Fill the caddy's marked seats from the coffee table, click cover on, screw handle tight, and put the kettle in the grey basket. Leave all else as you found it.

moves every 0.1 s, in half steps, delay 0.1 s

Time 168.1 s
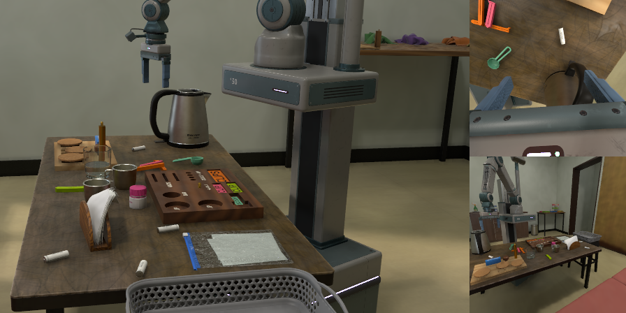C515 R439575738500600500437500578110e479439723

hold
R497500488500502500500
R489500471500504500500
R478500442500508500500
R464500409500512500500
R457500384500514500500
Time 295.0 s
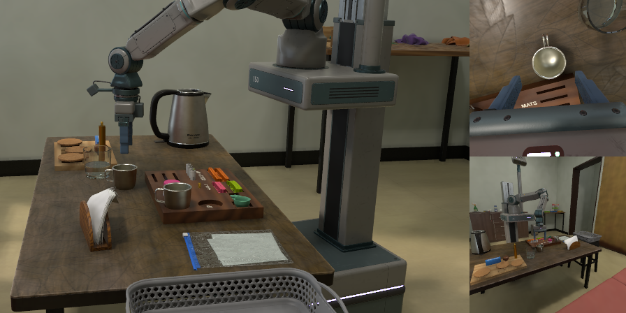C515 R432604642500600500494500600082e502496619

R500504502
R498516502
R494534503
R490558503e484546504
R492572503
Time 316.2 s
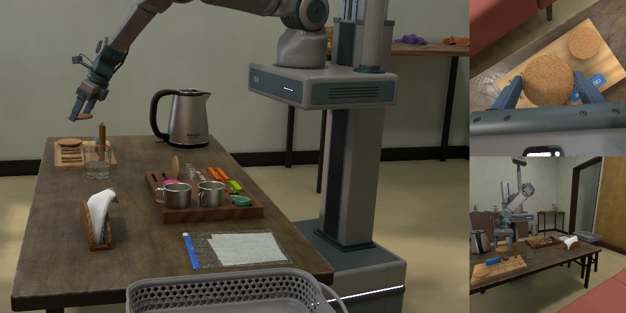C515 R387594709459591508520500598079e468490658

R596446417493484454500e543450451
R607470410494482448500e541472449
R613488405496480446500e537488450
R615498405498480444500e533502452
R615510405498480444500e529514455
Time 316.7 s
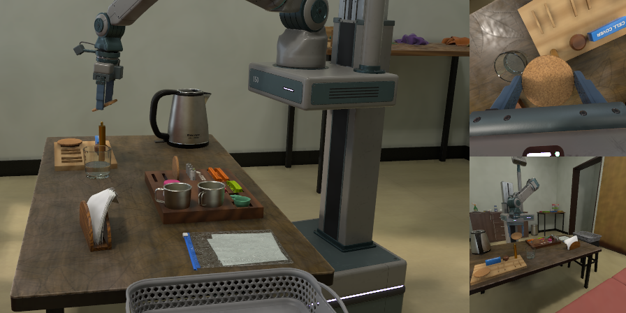C515 R411585687496600501506499600079e477482647

R611520408500480446500e524524459
R605540412503482449500e516542462
R600558419505482451500e512562463
R594572422505482453500e509574467
R591574426505484455500e509580471
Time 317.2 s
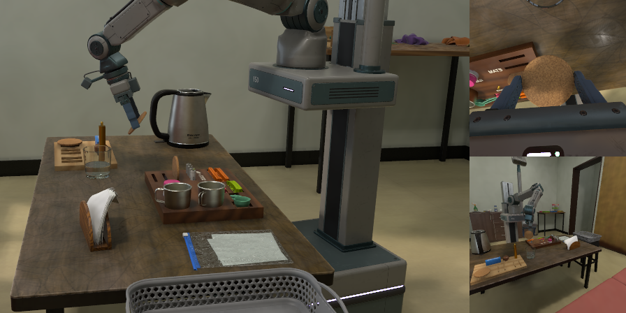C515 R438595664541591506488499599079e483490636

R589574428505486457500e509586475
R583570433508486461500
R567556447507488469500
R545538465504492479500
R522518484501496490500
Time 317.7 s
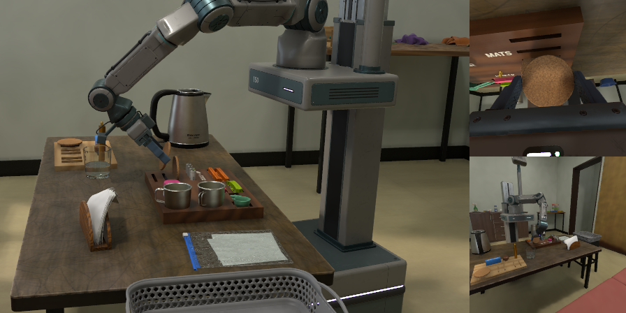C515 R459613647568571518475499597079e486513630

hold
hold
hold
hold
R500508500
R500514500
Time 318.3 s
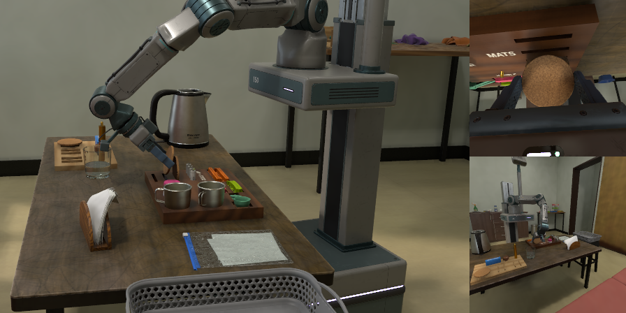C515 R460614646569570518475500597079e486514630

R500512500
R500506500
R500504500
R500504500500500498500
R498502500503500492500
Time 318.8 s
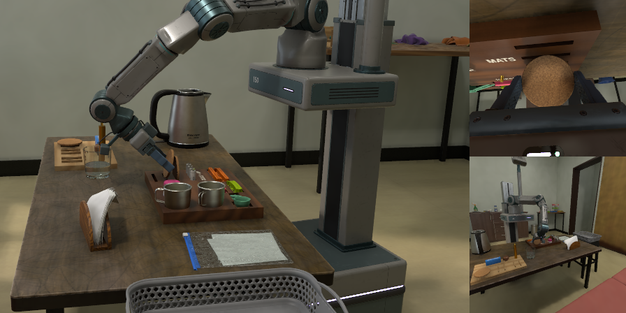C515 R460616646569570518475500597079e485516630

R496502498504500483500
R494506499505500475500
R492506499507502473500
R494504501506502481500
R498500500501500494500
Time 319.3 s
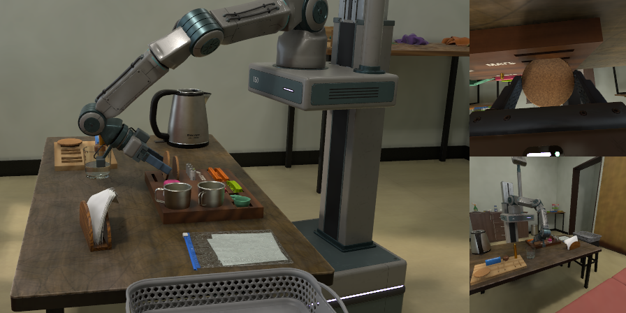C515 R459617646581555521475499597079e479528639

hold
hold
R498506498501500494500
R496512498503500490500
R498518500503500492500
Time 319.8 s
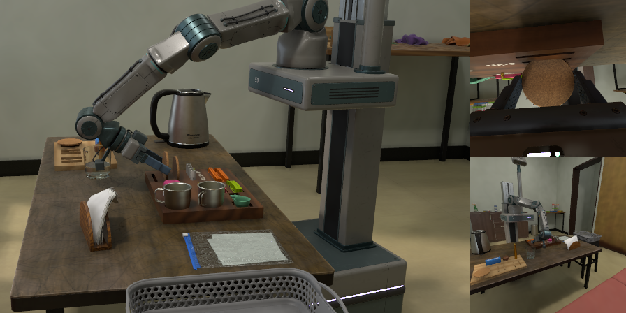C515 R458618645582552522475500597079e478530640

R500518500500500498513
R500512500500500500500
hold
hold
hold
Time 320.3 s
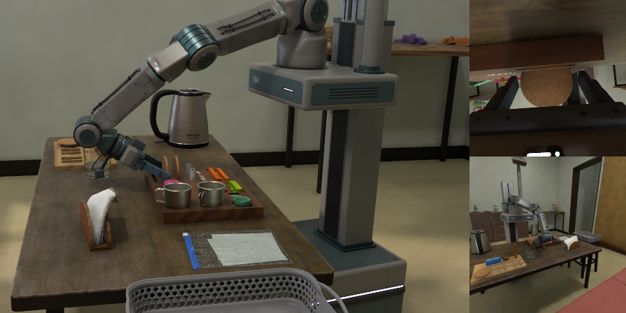C515 R458621646584550522475499597092e477536644

hold
hold
hold
R500488500
R500474502
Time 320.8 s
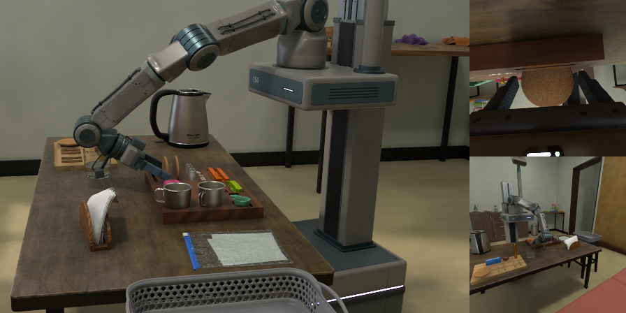C515 R458621646584550522475499597092e477536644

R498454502498502502500
R493442507498502504500
R473440527496506515500
R453450549495512527500
R431454570492518539500
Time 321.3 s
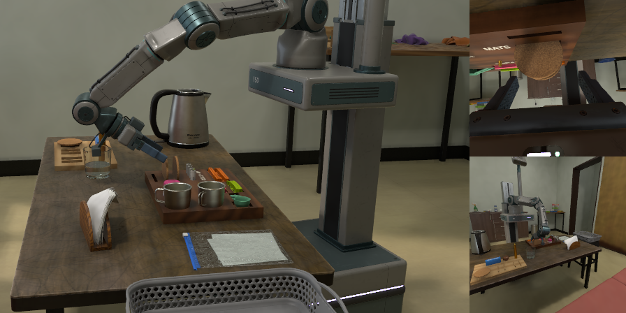C515 R453607651579559516480500598092e476517640

R418456583493522549500e486406518
R411456590494524553500e490412521
R409456592496522553500e487422530
R405460593498522553500e489430533
R404466595502524554500e490440535
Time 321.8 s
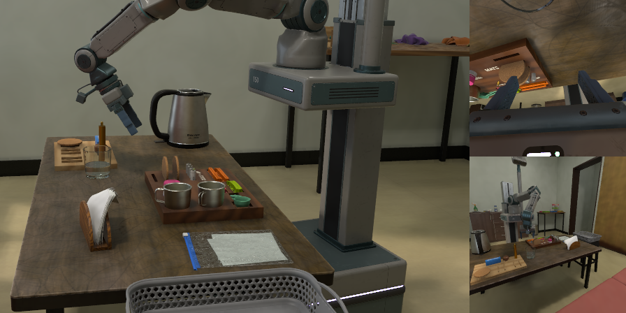C515 R430595675545589500501500600092e473495647

R402478597504524556500e488456536
R400490601506524556500e486472536
R398498603508524555500e484484536
R398502603510524557500e482494536
R399500607514526557500e482500536
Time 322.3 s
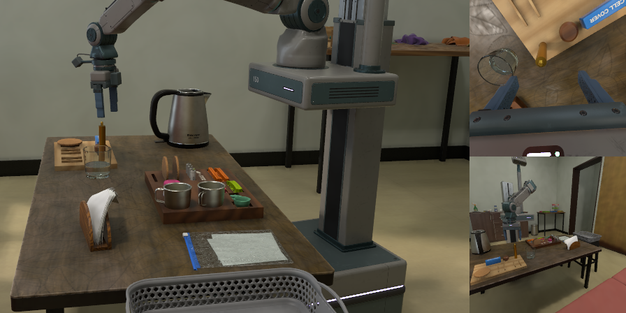C515 R404592702496600501523500597092e468488657

R399498607516526557500e480508538
R399500607518524554500e478516541
R403506605520524552500e474530543
R415526592519520546500e476546539
R433548572516516537500e476568535
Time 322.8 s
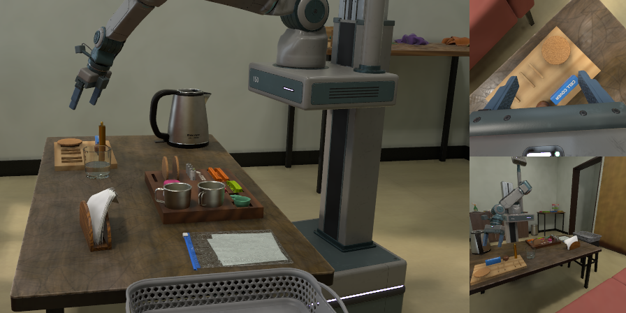C515 R381592728456588521543500590092e463491666

R458572543511510523500e481574528
R480584516505504512500e490574515
R494570501e493564507
R497548494
R498522496
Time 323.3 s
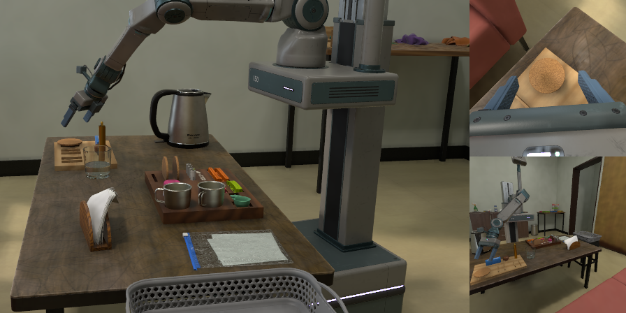C515 R374609737446579530548500588092e459508673

R500510498
hold
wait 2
R498508500
R492520503
R485536508
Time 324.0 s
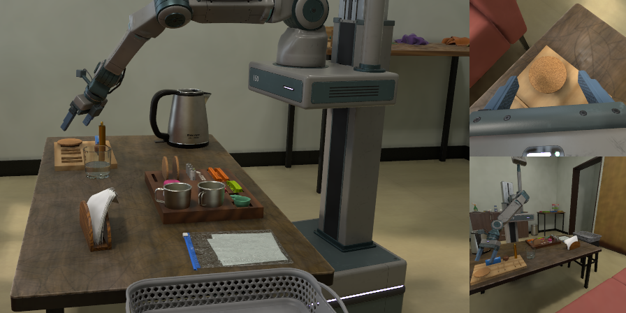C515 R373612736446579529548500588092e459513674

R481548510
R479552508
R481548506
R487532505
R492516503
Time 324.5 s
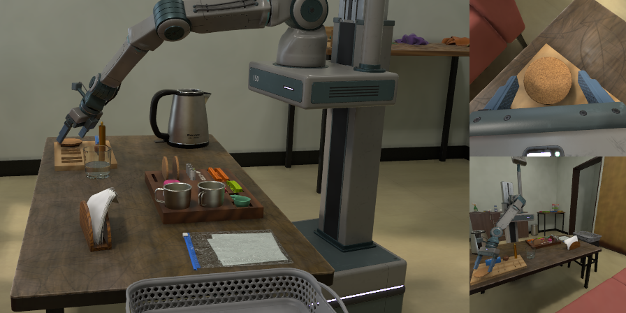C515 R369623739446579530548500588092e458522682

hold
R498500500
hold
R500500500500500500480
hold
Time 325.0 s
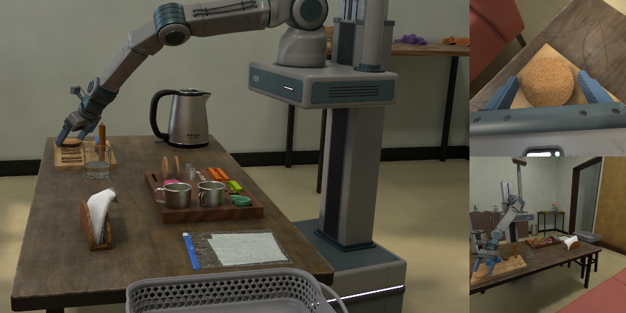C515 R368625739446579529548500588092e458524684

hold
hold
hold
R500500498500500500504
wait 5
R514474484497498494500
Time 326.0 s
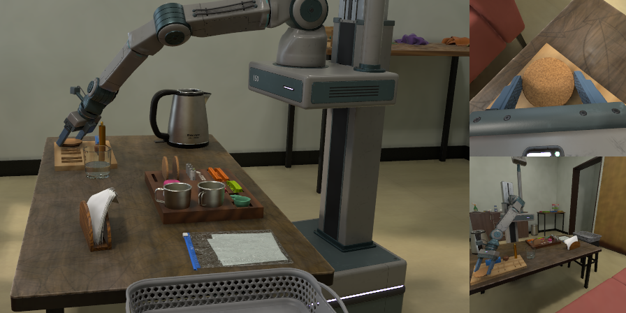C515 R368625739446579529548500588079e458524684

R531446467495494488500
R548426441490488481500
R566426425487482473500
R575422413486480467500e525404435
R579420411488480465500e533416432
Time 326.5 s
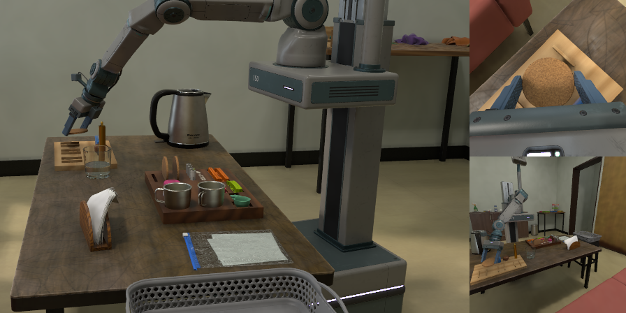C515 R377612728454587520541500591079e459506675

R579420413490482465500e538422438
R579420413490482465500e540426443
R583426411490480465500e542438445
R587436406492478463500
R592458402494476458500
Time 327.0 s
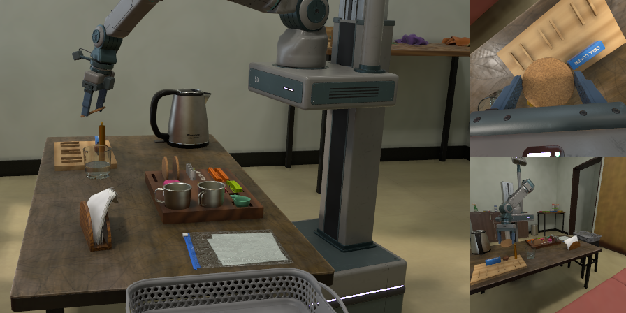C515 R400590702483598504522500598079e471482656

R596482397495476456500
R598512397497476456500e529508451
R594532399497478456500e525530449
R590552404500478458500e517546454
R587562410500478462500e514554458
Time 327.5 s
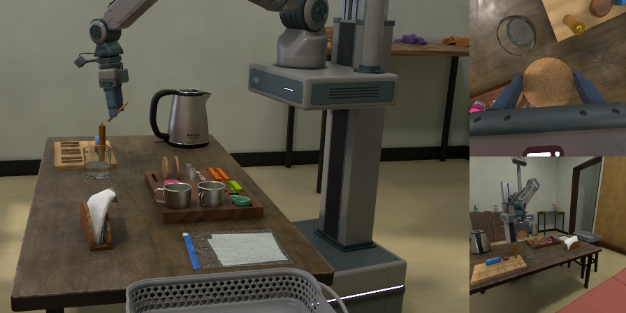C515 R424591675521598500501500600079e479485643

R585566412502478464500e514564458
R583566413504480463500e514568462
R581566415506480463500e514574466
R576562421506480465500e513576472
R560548439505484473500e512566479
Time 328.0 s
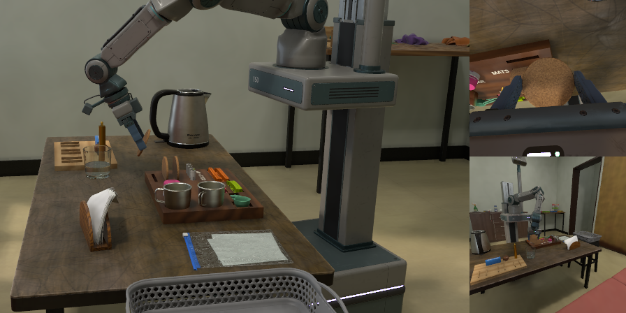C515 R443606654549587509483499599079e482499635

R540530460502490484500e510544485
R520514480501496492500
hold
hold
hold
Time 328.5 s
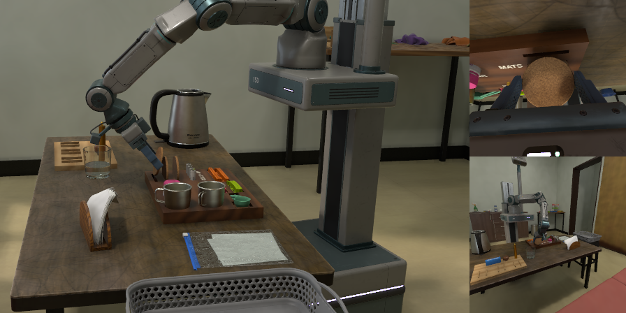C515 R453614644560579516475499597079e484509631

hold
R500506500
R500510500
R500510500
R500506500
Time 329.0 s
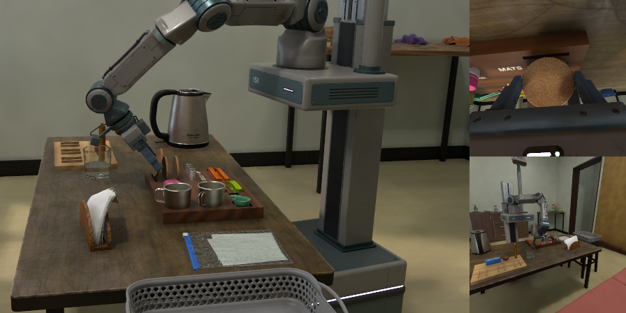C515 R453615644560579516475499597079e484511631

R500504502
R500504502500500498500
R498504500501500492500
R496504498504500483500
R494506499506500477500
